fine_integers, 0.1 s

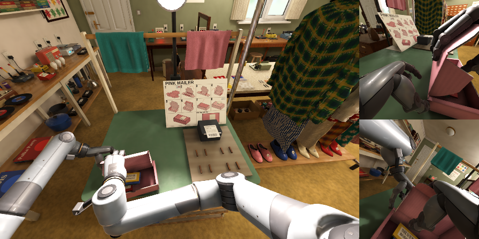R 422 224 935, 40 16 -90, 89 17 42, 56, tips 17 9 124, 27 81 125, 6 82 125, -16 83 121. L 479 270 857, -42 -39 -82, -68 73 -1, 40, tips 17 -7 124, 27 -85 125, 6 -44 75, -13 -40 67. Base. Head -6 43. Camera 131 -8 1454, 73 -7 -68, -10 -100 0
42154,22427,93523,18104,22326,5717,5621,1682,900,12392,2667,8120,12496,560,8222,12452,-1584,8316,12066,47912,27033,85711,9299,-23846,3006,4032,1652,-739,12356,2701,-8466,12459,560,-4375,7463,-1308,-4001,6664,0,0,0,-988,7502

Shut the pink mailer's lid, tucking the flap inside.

42610,22411,94572,18151,22484,5678,5535,1672,916,12393,2622,7825,12498,560,8388,12445,-1613,8338,12054,47998,27052,85662,9300,-23834,3001,3958,1749,-763,12359,2698,-8467,12457,560,-4398,7498,-1322,-3977,6648,0,-3,1,-967,7503
